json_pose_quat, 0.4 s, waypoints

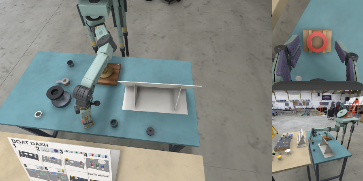R 929 67 54, 15 -23 -96, -84 -55 0, 75. Base. Camera 1204 422 858, -52 -8 -85, -10 99 -3
{"arm": {"position": [0.929, 0.067, 0.054], "rotation": [0.068, 0.871, -0.472, 0.120], "gripper": 0.075}, "base": [0.000, 0.000, 0.000]}

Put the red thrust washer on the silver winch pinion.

{"arm": {"position": [0.929, 0.068, 0.031], "rotation": [0.066, 0.870, -0.474, 0.122]}}
